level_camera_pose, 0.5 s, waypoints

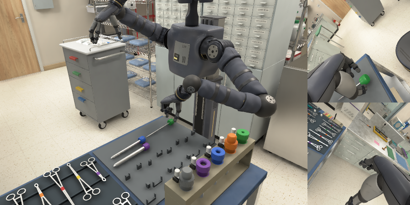R -203 196 977, 0 100 0, -83 0 -56, 96, tips 15 -12 123, 21 106 124, 4 106 125, -13 107 122, -28 104 102. L 65 544 892, -10 99 -8, 65 0 -76, 22, tips 15 -21 124, 15 -72 125, 6 -43 74, -10 -40 66, -22 -39 59. Base. Camera 590, -1 46 89, 100 3 0
R449549494500600500417500444096t500500500i500500500m500500500r500500500l500500500 L516636473490599492565500424022t500500500i500500500m500500500r500500500l500500500 B500500500

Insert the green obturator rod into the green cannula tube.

L516641472490599492565500424014t500495500i500505500
